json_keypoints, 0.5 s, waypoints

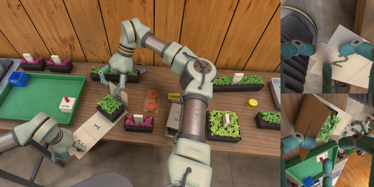R 528 -221 141, -24 52 -82, -35 74 57, 42, tips 0 -29 133, 25 14 133, -25 15 133. L 418 18 2, 4 -8 -100, 100 -9 5, 42, tips 0 29 132, 25 -15 133, -25 -15 132. Base. Camera 43 -161 759, 55 -19 -82, -40 -91 -5
{"right": {"points": [557.0, -282.8, 239.5, 538.9, -243.5, 123.4, 517.4, -197.7, 158.5], "thumb": [0.0, -28.7, 132.8], "index": [25.0, 14.2, 132.7], "middle": [-24.8, 14.7, 132.7]}, "left": {"points": [412.8, 28.2, 121.0, 448.4, 15.7, 3.0, 386.7, 21.0, 0.1], "thumb": [0.0, 29.1, 132.4], "index": [25.1, -14.9, 132.8], "middle": [-24.7, -14.6, 132.4]}, "base": [0.0, 0.0, 0.000]}

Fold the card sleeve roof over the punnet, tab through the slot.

{"right": {"points": [550.1, -267.9, 244.4, 538.5, -244.2, 123.5, 515.5, -194.5, 150.9], "thumb": [0.0, -28.6, 132.8], "index": [25.0, 14.1, 132.4], "middle": [-25.6, 14.1, 132.9]}, "left": {"points": [412.8, 28.2, 121.0, 448.4, 15.8, 2.9, 386.7, 21.1, 0.1], "thumb": [0.0, 29.2, 132.4], "index": [24.4, -14.5, 132.3], "middle": [-25.1, -14.1, 132.9]}, "base": [-0.1, -0.1, 0.000]}
